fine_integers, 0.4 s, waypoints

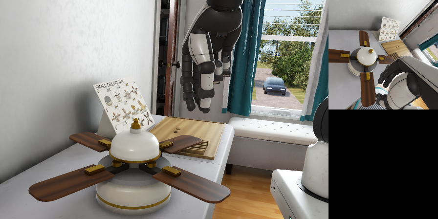R 418 128 314, -9 13 -99, 27 -95 -15, 29, tips 21 42 176, 34 92 178, 9 91 178, -14 57 94, -30 56 84. Base. Camera 436 722 432, 9 -97 -23, -99 -10 5
41767,12839,31426,-29690,-4110,1048,2865,2067,4156,17631,3384,9187,17820,912,9115,17831,-1374,5731,9409,-3001,5567,8444,0,0,0

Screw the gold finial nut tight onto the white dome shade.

40394,14109,30109,-29554,-3974,1372,2892,2079,4171,17630,3425,9054,17771,916,9159,17833,-1385,5789,9363,-3045,5566,8448,3,-18,2
